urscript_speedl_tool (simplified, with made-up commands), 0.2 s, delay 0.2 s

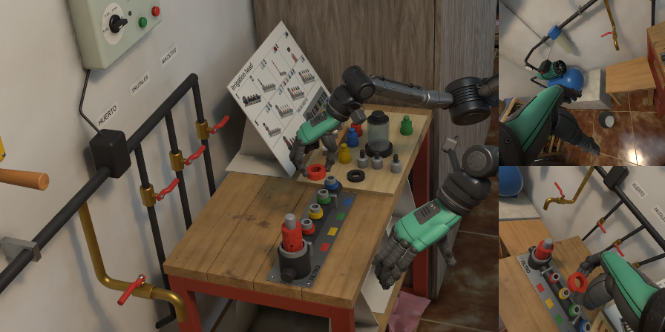R 38 1014 1546, -2 100 0, -100 -2 -7, 35, tips 14 22 124, 24 72 125, 6 71 125, -10 42 56, -22 42 51. L 178 895 1040, 0 100 0, 99 0 15, 96, tips 15 12 123, 21 -106 124, 4 -106 125, -13 -107 122, -28 -104 102. Base. Camera 1970, -6 54 84, 99 11 0

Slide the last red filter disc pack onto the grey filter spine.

right: speedl(in_tool([0.167, 0.139, 0.011, 0.01, 0.00, -0.37]), a=5)
right: rq_move(203)
right: set_thumb([0.000, 0.000, 0.000])
right: set_index([0.000, 0.000, 0.000])
right: set_middle([0.000, 0.000, 0.000])
right: set_ring([0.000, 0.000, 0.000])
right: set_little([0.000, 0.000, 0.000])
left: speedl(in_tool([0.000, 0.000, 0.000, 0.00, 0.00, 0.00]), a=5)
left: rq_move(0)
left: set_thumb([0.000, 0.000, 0.000])
left: set_index([0.000, 0.000, 0.000])
left: set_middle([0.000, 0.000, 0.000])
left: set_ring([0.000, 0.000, 0.000])
left: set_little([0.000, 0.000, 0.000])
set_base([0.000, 0.000, 0.00])
